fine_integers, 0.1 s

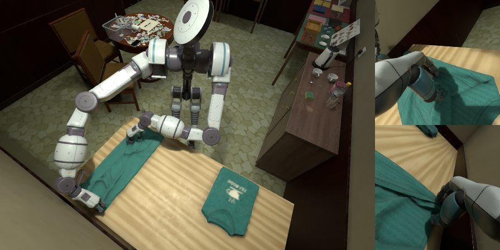R 820 -519 837, 7 -5 -100, 48 88 -1, 45, tips 22 25 153, 30 90 154, 6 90 155. L 352 -373 839, 0 0 -100, -45 89 0, 48, tips 21 -24 153, 30 -93 154, 6 -93 154. Base. Camera 1006 -14 2012, -56 2 -83, -3 100 5
81967,-51937,83724,7583,29647,-514,4458,2186,2541,15319,2970,9033,15440,575,9046,15464,35231,-37291,83864,-7210,30564,-22,4829,2133,-2391,15322,2969,-9256,15433,552,-9264,15430,0,0,0

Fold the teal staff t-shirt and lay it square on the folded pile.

81337,-53077,83824,7585,29647,-504,4461,2168,2499,15288,2973,8976,15448,563,9115,15418,34654,-37987,84464,-7208,30559,-19,5587,2146,-1969,15322,2966,-9643,15428,556,-9567,15426,3,3,-3
